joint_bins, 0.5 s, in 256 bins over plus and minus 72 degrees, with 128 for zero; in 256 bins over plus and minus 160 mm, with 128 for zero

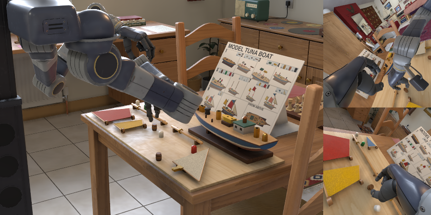R joints -7 60 -77 77 29 -71 54, 468 170 65, 0 0 -100, 87 50 -1, 16, tips 15 25 125, 15 69 126, 6 43 74, -10 40 67, -21 39 59. L joints 63 49 -41 110 83 -90 -25, 453 219 263, 22 -26 -94, -60 72 -34, 30, tips 15 -24 124, 24 -70 125, 7 -70 126, -10 -40 66, -21 -39 59. Torso joints 522. Base. Camera -359 -1230 651, 50 81 -32, 85 -52 -1

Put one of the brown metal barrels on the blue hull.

128 126 127 127 126 130 129 41 128 128 128 128 127 128 128 128 128 128 128 128 128 128 128 128 128 128 128 128 128 128 81 128 128 128 128 128 128 128 128 128 128 128 128 128 128 128 128 128 128 128
